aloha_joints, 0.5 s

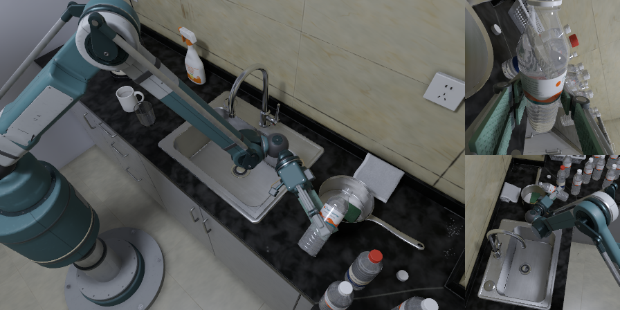R joints 40 55 149 -77 73 23, 582 -831 939, -37 -90 -21, -49 0 87, 57. Torso joints 186. Camera 152 -939 1850, 40 44 -80, 68 -73 -7
[0.698, 0.961, 2.603, -1.346, 1.270, 0.402, 0.35, 0.186]

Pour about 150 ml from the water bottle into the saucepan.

[0.696, 1.036, 2.651, -1.492, 1.308, 0.154, 0.32, 0.186]
